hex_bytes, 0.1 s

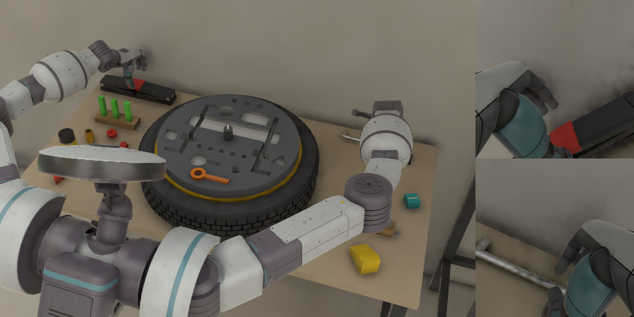R 492 1334 1451, -1 100 0, 47 0 88, 12, tips 24 36 133, 26 81 135, 8 54 93. L -376 1269 1747, 8 97 23, -32 24 -92, 68, tips 21 -14 153, 30 -102 155, 6 -102 155. Base. Camera 1359, 0 70 72, 100 0 0

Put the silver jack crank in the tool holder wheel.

813805805800800800ED88007E680D80081880D80D8058098008008008008008006CA800800800800800800800800800800800800
